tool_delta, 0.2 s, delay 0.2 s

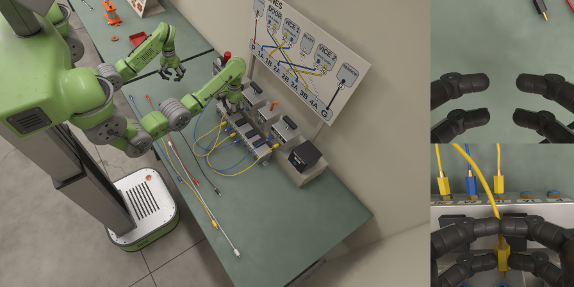R 93 927 786, 0 100 0, -53 0 85, 0, tips 19 -7 131, 18 4 130, -18 12 130, -18 -12 130. L -199 915 977, 1 100 0, -97 1 22, 22, tips 19 19 130, 18 -19 130, -18 -19 131, -18 18 131. Base. Camera 1049, 2 84 54, 100 -2 0

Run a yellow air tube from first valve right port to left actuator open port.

R494498500t500520484i500473476m500473480r500528478 L500500500500500500501t500501500i500500500m500500500r500500499 B500500500
